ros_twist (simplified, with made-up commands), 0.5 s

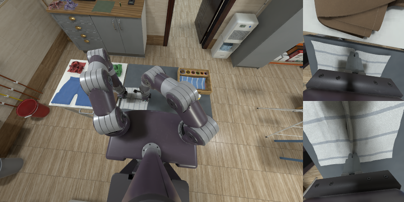R 344 88 834, 0 0 -100, 100 1 0, 2. L 351 295 834, 0 0 -100, 100 0 0, 2. Base. Camera -2 7 1712, 36 3 -93, 9 -100 0

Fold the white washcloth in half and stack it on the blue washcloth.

right_twist: {linear: {x: 0.000, y: 0.000, z: 0.052}, angular: {x: 0.00, y: 0.00, z: 0.00}}
right_gripper: {position: 0.001}
left_twist: {linear: {x: 0.001, y: 0.000, z: 0.053}, angular: {x: 0.00, y: 0.00, z: 0.00}}
left_gripper: {position: 0.001}
cmd_vel: {linear: {x: 0.000, y: 0.000}, angular: {z: 0.000}}
